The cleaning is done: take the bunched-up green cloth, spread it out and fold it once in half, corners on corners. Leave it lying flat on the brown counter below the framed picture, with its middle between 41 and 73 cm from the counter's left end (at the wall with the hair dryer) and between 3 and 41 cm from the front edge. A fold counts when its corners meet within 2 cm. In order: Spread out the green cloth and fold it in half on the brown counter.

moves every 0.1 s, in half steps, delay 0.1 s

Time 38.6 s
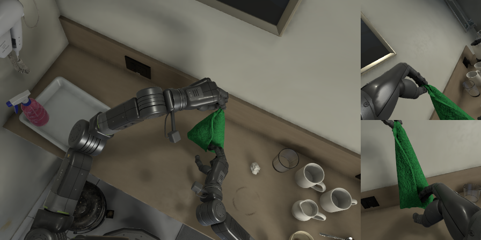C567 R538769336461556573575473561036t515520624i524572625m506572625r490540566l479539560e588790240 L543710354559579518425561476000t516463626i526450626m508448627r490458556l478458551e443743338

R498498505i500495500m500495500
R501496504t500504500i500495500m500495500
R503496503t500504500i500495500m500495500
R503496503t500504500i500495500m500495500
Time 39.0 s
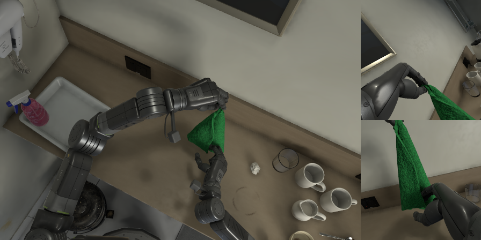C567 R538769337461556573575473561026t515524624i524565625m506565625r490540566l479539560e587791241 L543709354559579518425561476000t516463626i526450626m508448627r490458556l478458551e443743338

R503494503t499504500i500495500m500495500
R505494502t499504500i500495500m500495500
R503494503t500504500i500494500m500495500
R503496503t500504500i500494500m500495500
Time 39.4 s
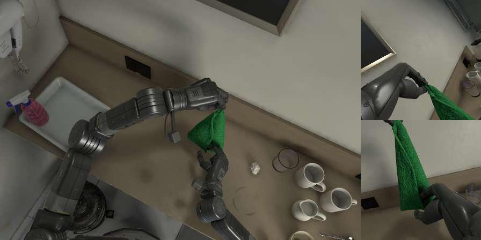C567 R539768338461556573575473561015t515529624i524559626m506559625r490540566l479539560e587790241 L543709354559579518425561476000t516463626i526450626m508448627r490458556l478458551e443743338

R503496503t500504500i500494500m500495500
R503496503t500504500i500494500m500495500
Rt500505500i500494499m500495500
Rt500505500i500493498m500495500
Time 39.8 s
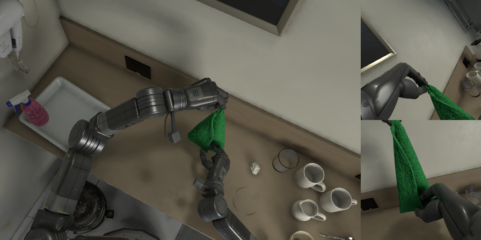C567 R540768339461556573575473561004t515534624i524552626m506553625r490540566l479539560e588790241 L543710354559579518425561476000t516463626i526450626m508448627r490458556l478458551e443743338

Rt500505500m500495500
Rt500506500m500495499
Rt500504499i499500500m500497499
Rt501512497i498496499m499493497r500500499l500500499
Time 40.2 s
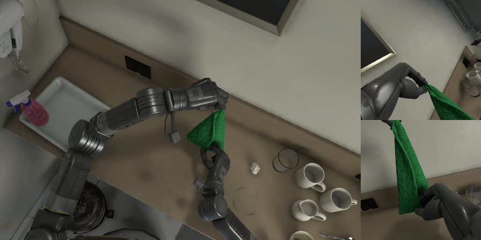C567 R540768339461556573575473561000t515535626i525549625m507550627r490540566l479539560e588790241 L543710354559579518425561476000t516463626i526450626m508448627r490458556l478458551e443743338

Rt502521493i496492497m498489495r500500497l500500497
Rt503526490i496488495m498487493l501500497
Rr500500497
Rr500500497l501501498
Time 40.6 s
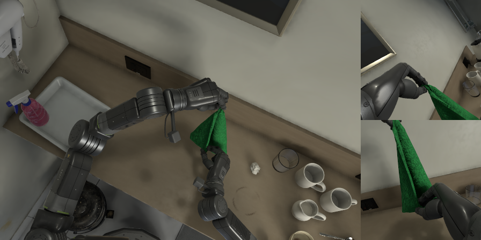C567 R540768339461556573575473561000t515536625i524548625m505549627r490540564l479539557e588790241 L543710354559579518425561476000t516463626i526450626m508448627r490458556l478458551e443743338

Rt503525490r500500497l500500498
Rm499487493r500500497l500500498
Rr500500497l500500498
Rl500501498
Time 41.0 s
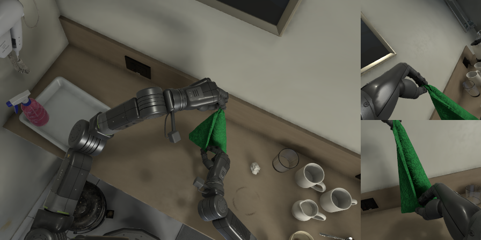C567 R540768339461556573575473561000t515537625i525548625m507549627r490540560l479539555e588790241 L543710354559579518425561476000t516463626i526450626m508448627r490458556l478458551e443743338

Rr500501497l500501498
Rl500501498
hold
Rr499501499l500501499
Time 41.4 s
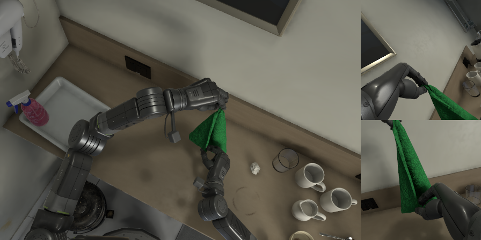C567 R540768339461556573575473561000t516537625i525548625m508549627r490541557l478541552e588790241 L543710354559579518425561476000t516463626i526450626m508448627r490458556l478458551e443743338

Rl500501499
Rr499501499
Rr500502499
hold
R501492502499500496500 L491494505
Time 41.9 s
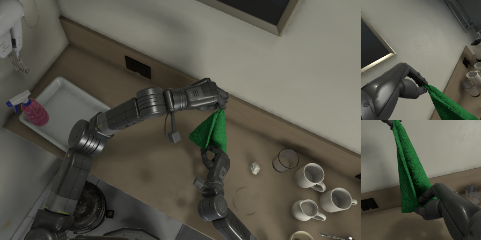C567 R540768339461556573575473561000t516537625i525548625m508549627r490542556l478542551e588790241 L543710354559579518425561476000t516463626i526450626m508448627r490458556l478458551e443743338

R505486507499500492500 L482492515500496500500
R509472514497498486500 L465484532500490500500
R516460522494496479500 L450480550500486500500
R522446530494494472500 L436476564500482500500
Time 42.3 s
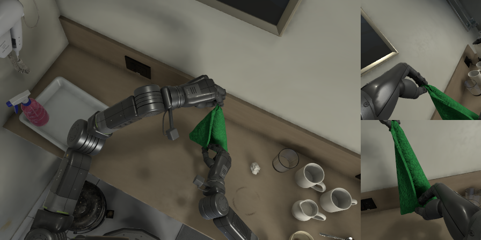C567 R541766340463558572573470561000t516537625i525548625m508549627r490543556l478542551e588788243 L541709357558579520425561474000t516463626i526450626m508448627r490458556l478458551e442743338

R526442535493494469500 L430480570500480500500
R525440540494494466500 L427486574498478501500
R525436540493494464500 L427496574498476501500
R523436545493492464500 L427508574499476503500
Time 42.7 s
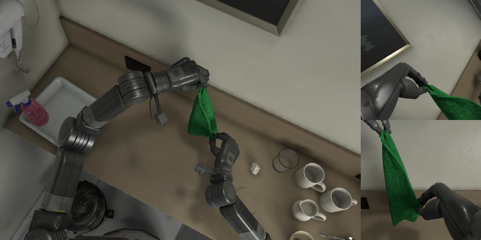C567 R547756347473568568564459566000t516537625i525548625m508549627r490543556l478542551e589776248 L528705371555579527429561464000t516463626i526450626m508448627r490458556l478458551e435741340

R522436549493492464500 L431518572501476502500
R517442553493492464500e478446544 L434532569501476502500
R514444557493494462500 L437544566501474502500
R507448559493494462500 L442556562499474503500
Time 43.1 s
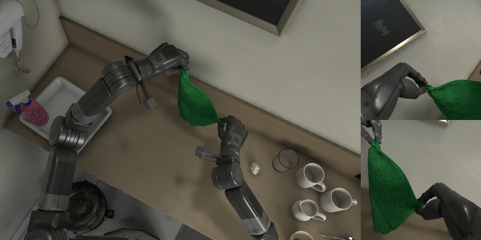C567 R552745357487576563549449571000t516537625i525547625m508549627r490543556l478542551e586764256 L514708386549580535435560453000t515463626i526450626m508448627r490458556l478458551e426744341

R503450561493494464500 L448562557498476501500e456538508
R500456559494494466500 L455568552500478500500
R497460561494494466500 L460572549501478502500
R495466551496494472500 L469562539501480502500
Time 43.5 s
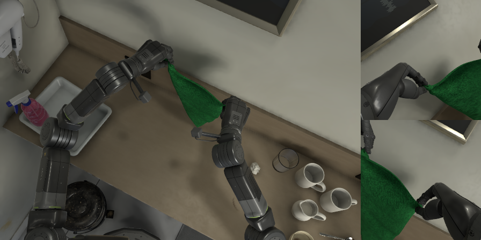C567 R553736369504581559532443576000t516537625i525547625m508549627r490543556l478542551e580754265 L504721398542581542443559443000t515463626i526450625m508448627r490458556l478458551e418751343

R496476536497496480500 L478544527500486500500
R500486517498498488500 L488524513500492500500
hold
hold
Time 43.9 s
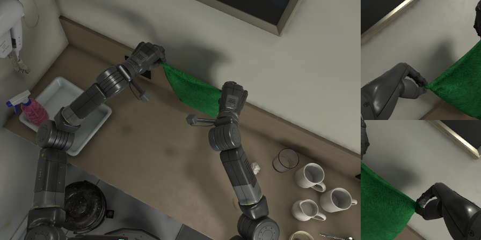C567 R553731377514581556521442579000t516537625i525548625m508549627r490543556l478542551e574747270 L498731405537581546450559437000t515463626i526450625m509448627r490458556l478458551e413757343

hold
hold
R499498498
R499498498
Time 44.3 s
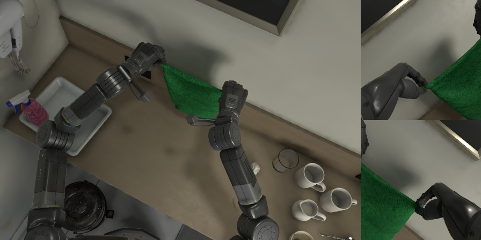C567 R553731377515581556520442579000t516537625i525548625m508549627r490543556l478542551e573747270 L498731405537581546450559437000t515463626i526450625m509448627r490458556l478458551e413757343

L503496497
hold
hold
L501498496
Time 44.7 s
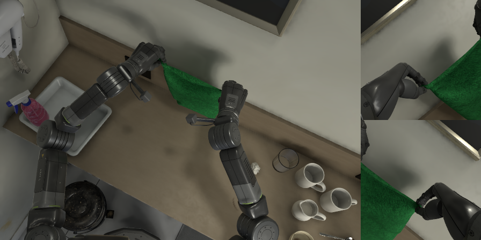C567 R553731377515581556521442579000t516537625i525547625m508549627r490543556l478542551e573747270 L499731405537581546449559437000t515463626i526450625m509448627r490458556l478458551e414757343

hold
hold
hold
hold
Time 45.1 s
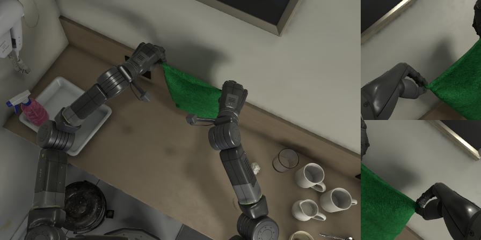C567 R553731377515581556521442579000t516537625i525547625m508549627r490543556l478542551e573747270 L499731404537581546449559437000t515463626i526450625m509448627r490458556l478458551e414757343

hold
hold
hold
hold
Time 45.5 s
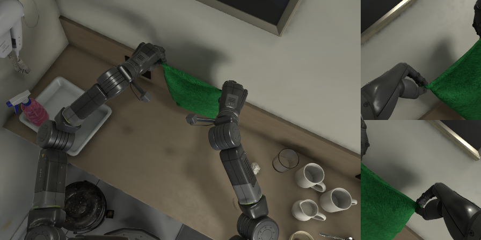C567 R553731377515581556521442579000t516537625i525547625m508549627r490543556l478542551e573747270 L499731404537581546449559437000t515463626i526450625m509448627r490458556l478458551e414757343

hold
hold
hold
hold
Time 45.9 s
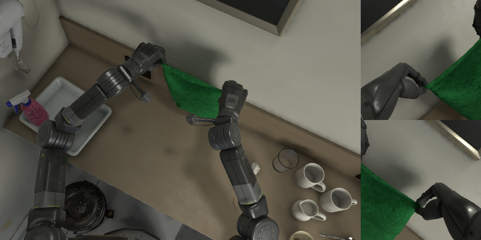C567 R553731377515581556521442579000t516537625i525547625m508549627r490543556l478542551e573747270 L499731404537581546449559437000t515463626i526450625m509448627r490458556l478458551e414757343

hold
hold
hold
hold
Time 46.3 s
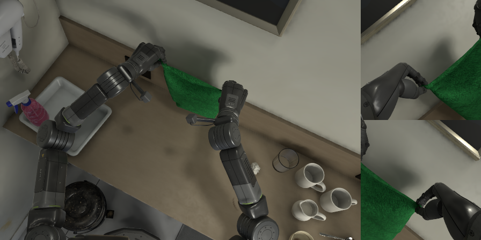C567 R553731377515581556521442579000t516537625i525547625m508549627r490543556l478542551e573747270 L499731404537581546449559437000t515463626i526450625m509448627r490458556l478458551e414757343

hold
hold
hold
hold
